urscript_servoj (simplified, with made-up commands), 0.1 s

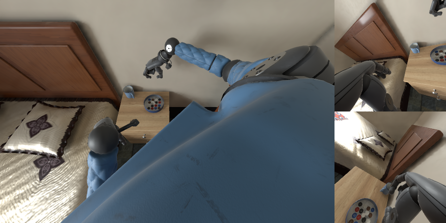R joints 27 51 -25 88 70 -59 -26, 523 -369 328, -1 0 -100, 81 59 -1, 17, tips 17 22 107, 26 68 109, 6 44 75, -13 41 66. L joints 12 -4 -50 120 -24 -102 41, 365 -13 360, 0 0 -100, -100 0 0, 96, tips 17 13 122, 29 -106 123, 6 -107 125, -18 -107 121. Torso joints 424. Camera 86 -49 851, 35 -35 -87, -70 -71 0
right: servoj([0.4777, 0.8877, -0.4420, 1.5415, 1.2150, -1.0342, -0.4460])
right: rq_move(209)
right: set_thumb([0.017, 0.022, 0.107])
right: set_index([0.026, 0.068, 0.109])
right: set_middle([0.006, 0.044, 0.075])
right: set_ring([-0.013, 0.041, 0.066])
left: servoj([0.2063, -0.0633, -0.8805, 2.0891, -0.4233, -1.7840, 0.7100])
left: rq_move(0)
left: set_thumb([0.017, 0.013, 0.122])
left: set_index([0.029, -0.106, 0.123])
left: set_middle([0.006, -0.107, 0.125])
left: set_ring([-0.018, -0.107, 0.121])
set_torso([0.424])

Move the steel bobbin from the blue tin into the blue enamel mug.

right: servoj([0.5812, 0.7998, -0.4870, 1.3595, 1.2648, -1.0588, -0.6519])
right: rq_move(228)
right: set_thumb([0.017, 0.023, 0.107])
right: set_index([0.026, 0.069, 0.109])
right: set_middle([0.006, 0.043, 0.075])
right: set_ring([-0.013, 0.041, 0.067])
